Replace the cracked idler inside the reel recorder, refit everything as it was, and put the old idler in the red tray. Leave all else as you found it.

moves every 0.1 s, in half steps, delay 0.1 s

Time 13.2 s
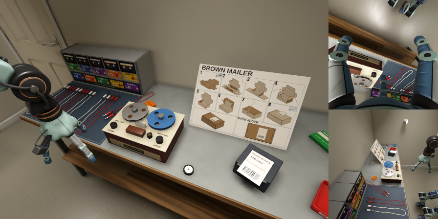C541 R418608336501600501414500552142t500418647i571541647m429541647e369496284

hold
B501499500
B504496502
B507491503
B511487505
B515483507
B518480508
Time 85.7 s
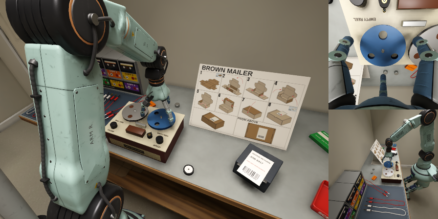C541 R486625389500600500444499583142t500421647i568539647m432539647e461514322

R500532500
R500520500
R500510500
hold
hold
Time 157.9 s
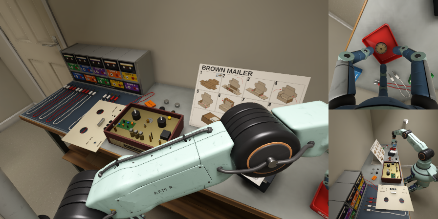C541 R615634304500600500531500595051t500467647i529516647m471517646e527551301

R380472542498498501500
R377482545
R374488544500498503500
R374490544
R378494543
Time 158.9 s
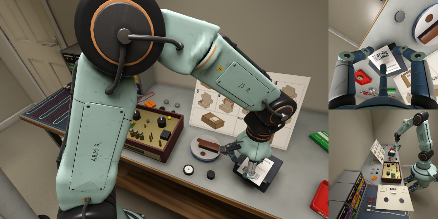C541 R547628326501600500529500596051t500467647i529516647m471517646e477514310

R377510545500498503500
R383514542
R392518541
R415522532501498502500
R442528521
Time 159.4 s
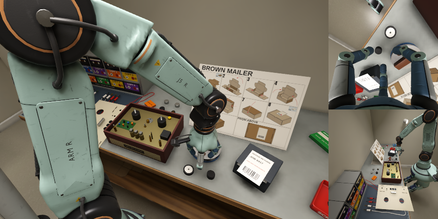C541 R516631337501600500527500596051t500467647i529516647m471517646e460509307

R475546510
R493564503
R501558502
R500540500
R500520500500500500500
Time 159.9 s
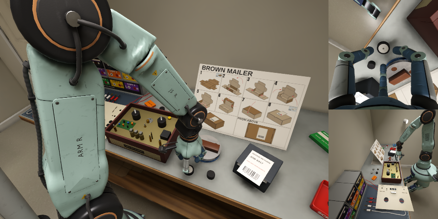C541 R511644339500600500527500596051t500467647i529517647m471517646e468512313

R500506500
hold
hold
R503512500
R503526500
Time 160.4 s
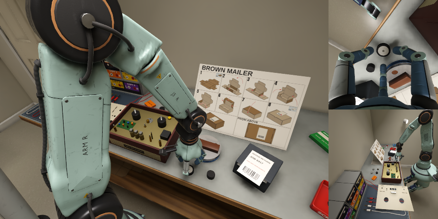C541 R511647339500600500527500596051t500467647i529517647m471517646e469513314

R503532500
R500530500
R500526500
R500518500
hold
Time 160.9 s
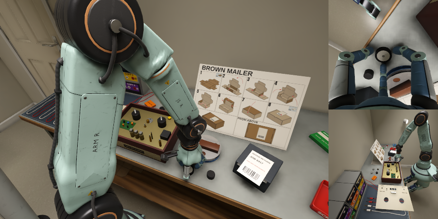C541 R511654339500600500527500596051t500467647i529516646m471517646e475516319

hold
Rt500505500i496498500m504498500
hold
R500502500t500505500i496498500
Rt500505500i496498500m504498500
Rt500505500i496498500
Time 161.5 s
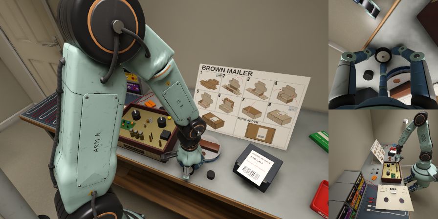C541 R511654339500600500527500596042t500472647i527515646m475515646e475516319

Rt500505500i496498500m503498500
Rt500501500i496498500m501499500
Rt500505498i494497498m505497498
Rt500510496i488493495m512493495
Rt500514494i483490492m517490492
R500498500
R500474500m515491493
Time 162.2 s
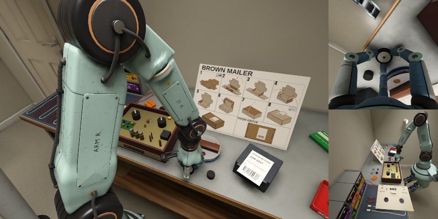C541 R511654339500600500527500596035t500477646i523514646m477513646e475516319

R500444500t500512495i485491493
R500416500
R498402504
R482402522500502500500
R463416543500504500500
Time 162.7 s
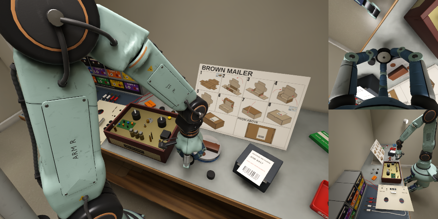C541 R510633340500600500527500596035t500476646i523513646m477513646e459509307

R441434567498506501500
R427452584498508501500
R417468595501510502500
R414480597501510502500
R413490600501510502500
